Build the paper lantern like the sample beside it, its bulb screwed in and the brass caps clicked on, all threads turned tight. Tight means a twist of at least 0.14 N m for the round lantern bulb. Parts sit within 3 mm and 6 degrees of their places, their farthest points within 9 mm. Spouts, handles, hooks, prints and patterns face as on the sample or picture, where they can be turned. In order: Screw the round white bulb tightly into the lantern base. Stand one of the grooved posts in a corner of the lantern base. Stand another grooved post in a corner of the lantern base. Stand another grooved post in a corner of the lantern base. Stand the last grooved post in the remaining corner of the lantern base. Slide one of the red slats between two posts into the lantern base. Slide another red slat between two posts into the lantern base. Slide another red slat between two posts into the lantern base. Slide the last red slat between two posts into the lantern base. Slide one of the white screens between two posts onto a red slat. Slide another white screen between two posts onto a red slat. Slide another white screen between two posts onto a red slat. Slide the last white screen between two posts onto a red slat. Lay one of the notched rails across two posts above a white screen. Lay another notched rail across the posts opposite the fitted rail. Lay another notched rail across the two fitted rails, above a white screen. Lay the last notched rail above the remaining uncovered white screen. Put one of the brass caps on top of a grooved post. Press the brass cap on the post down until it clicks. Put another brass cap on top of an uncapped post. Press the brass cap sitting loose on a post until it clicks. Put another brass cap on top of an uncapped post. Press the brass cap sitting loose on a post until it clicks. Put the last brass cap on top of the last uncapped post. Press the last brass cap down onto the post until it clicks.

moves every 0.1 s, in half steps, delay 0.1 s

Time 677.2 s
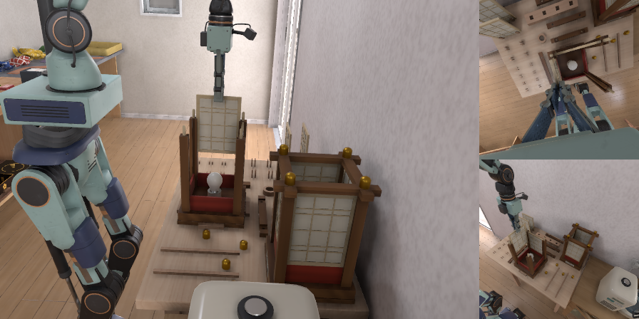C524 R489573508500600499495499400005e426445511

R499562498e542520517
R499538498e526512508
R500516500e511506503
R500504500
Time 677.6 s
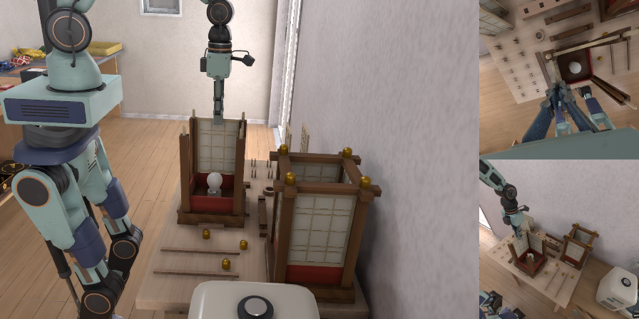C524 R489585508501600499495499400005e433448513

hold
hold
R500502500500500500510
R500502500500500500508
hold
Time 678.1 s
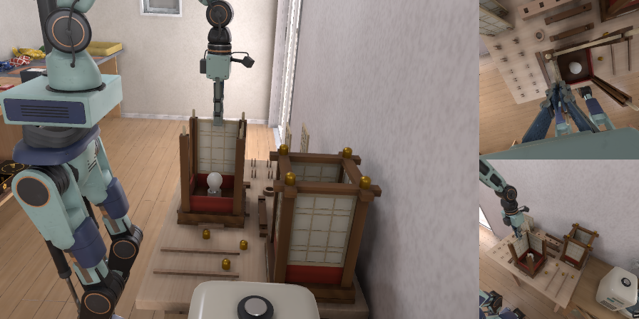C524 R489585508501600499495499400010e433448513

hold
hold
hold
R500478500
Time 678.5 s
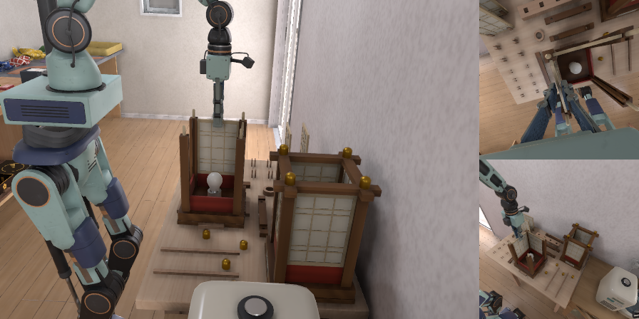C524 R489586508501600499495499400014e433448513

R502456503500498500510
R514450520500486500500
R530460543500470500500
R546484566500454500500
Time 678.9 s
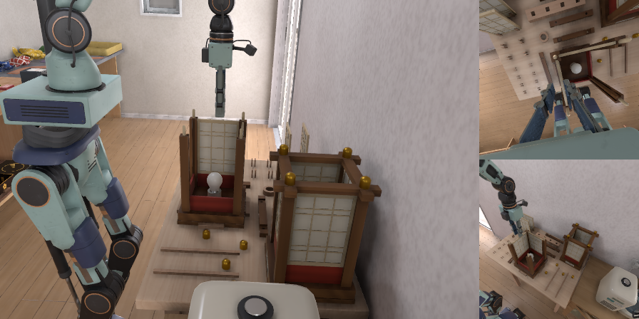C524 R491577511501600499502499400024e428446512

R554506580501444502500
R557518580501442502500
R558522575500444500500
R566526573502440499500
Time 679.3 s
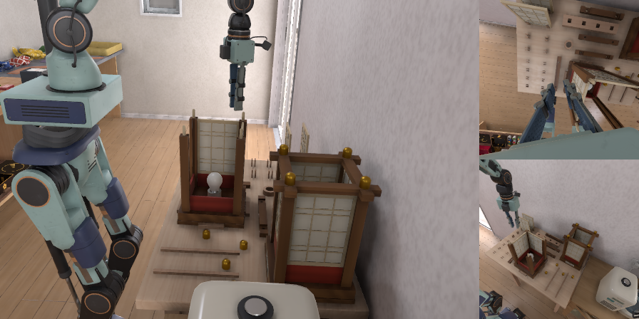C524 R504579529500600499547499412024e438452519

R579530574502434499500
R586530568502434499500
R589528561502436499500
R586526547502442499500
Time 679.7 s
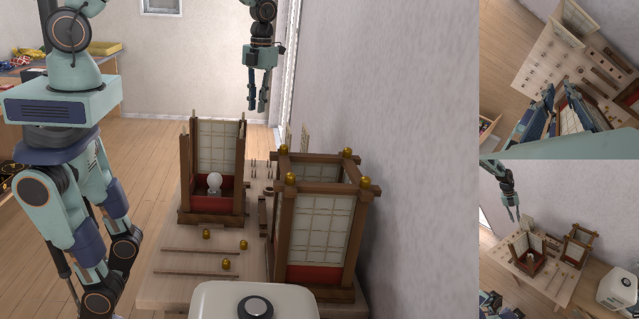C524 R523585544500600499584500446024e454465523

R581526536502446499500
R588528534503444498500
R591534537503442498500
R569540527501458497500
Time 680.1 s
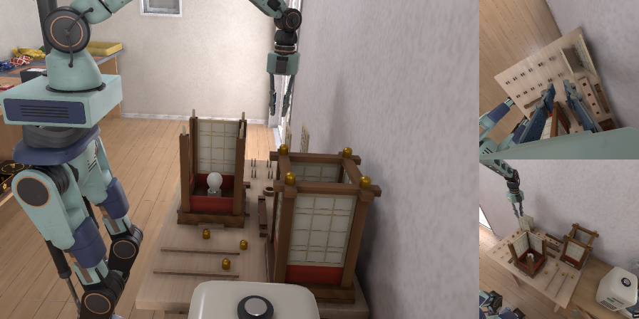C524 R542591553499600500599501486024e468483524

R540540516501476497500
R518524508501490497500
hold
hold
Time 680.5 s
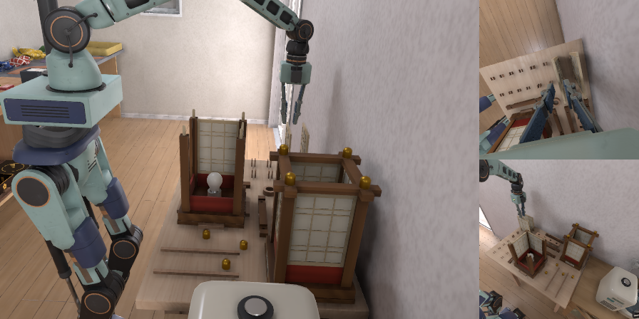C524 R548597555500600500600500497024e473492526

hold
R500518500
R500536500500498500500
R500540500
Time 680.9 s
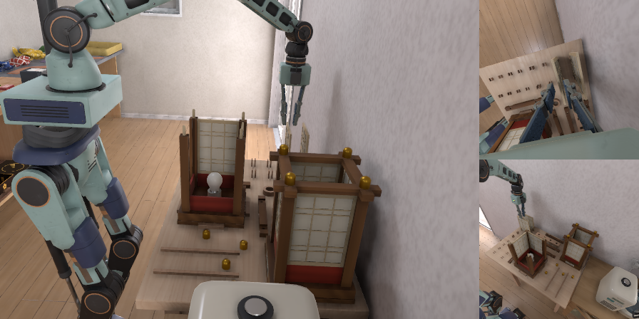C524 R547601555500600500600500498024e473493526

R500532500
R500518500
hold
R500500500
